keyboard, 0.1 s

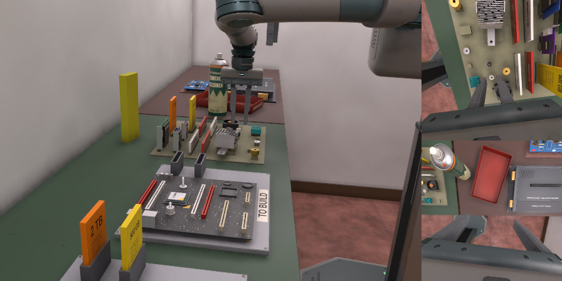R 247 141 1634, 0 100 0, 27 0 96, 128. L 104 361 1252, 0 100 0, -99 0 14, 29. Base. Camera 411, 1 33 95, 100 -3 0

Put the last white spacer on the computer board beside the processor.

L> f4
